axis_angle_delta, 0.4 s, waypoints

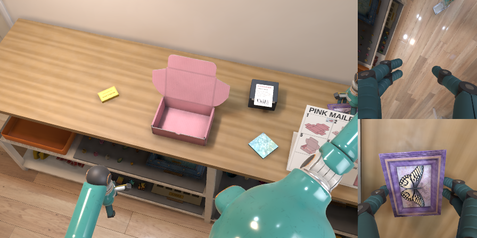R 196 -721 52, 0 0 -100, 80 -60 0, 95, tips 0 -60 146, 12 52 147, -12 52 147. L 434 296 170, 2 0 -100, -86 51 -2, 53, tips 0 35 145, 12 -35 147, -12 -35 147. Base. Camera -114 365 1459, 44 -31 -84, -62 -79 -4

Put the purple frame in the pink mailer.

right position: 2.0 1.7 8.1; rotation: 0.00 0.03 1.00 8.0; gripper: 8.0; thumb: 0.0 1.8 0.1; index: 0.0 -1.5 0.0; middle: 0.0 -1.5 0.0
left position: 0.0 0.0 0.0; gripper: 5.3; thumb: 0.0 0.0 0.0; index: 0.0 0.0 0.0; middle: 0.0 0.0 0.0
base: 0.0 0.0 0.0
